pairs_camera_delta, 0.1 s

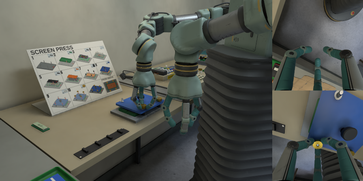R 29 60 929, 0 94 34, 77 -21 60, 21, tips 0 -19 146, 17 8 146, -16 10 146. L 129 97 641, 0 94 33, 90 -15 42, 36, tips 0 26 146, 23 -13 147, -23 -13 147. Base. Camera 1229, 0 -94 -34

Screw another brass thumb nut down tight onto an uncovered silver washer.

R: position x=+1 y=+0 z=+0 rotation rx=-0.1 ry=+37.2 rz=+13.3 grip=-14 thumb thumb_x=+0 thumb_y=+8 thumb_z=-4 index index_x=-14 index_y=-6 index_z=-7 middle middle_x=+11 middle_y=-8 middle_z=-6 | L: position x=+0 y=+0 z=+0 grip=+1 thumb thumb_x=+0 thumb_y=+0 thumb_z=+0 index index_x=+0 index_y=+0 index_z=+0 middle middle_x=+0 middle_y=+0 middle_z=+0 | base forward=+0 left=+0 turn_left=+0.0
